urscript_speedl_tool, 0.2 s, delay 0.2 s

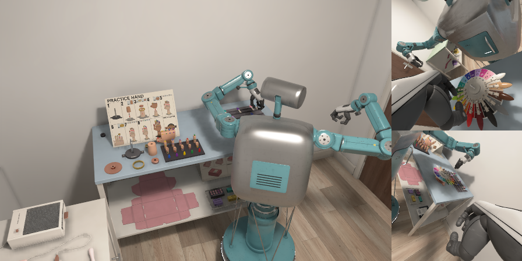R 806 1055 1531, 0 100 0, -68 0 74, 8, tips 18 31 106, 18 64 108, 7 43 74. L 365 1077 1735, 1 100 1, -70 0 71, 8, tips 17 -31 107, 18 -64 107, 6 -44 74. Base. Camera 1221, -1 58 81, 100 2 0

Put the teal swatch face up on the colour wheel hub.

speedl(in_tool([0.000, 0.000, 0.000, 0.00, 0.00, 0.00]), a=5) # right
rq_move(235) # right
set_thumb([0.000, 0.000, 0.000]) # right
set_index([0.000, 0.000, 0.000]) # right
set_middle([0.000, 0.000, 0.000]) # right
speedl(in_tool([-0.010, 0.126, -0.032, 0.00, 0.03, -0.36]), a=5) # left
rq_move(233) # left
set_thumb([0.000, 0.000, 0.000]) # left
set_index([0.000, 0.000, 0.000]) # left
set_middle([0.000, 0.000, 0.000]) # left
set_base([0.000, 0.000, 0.00])
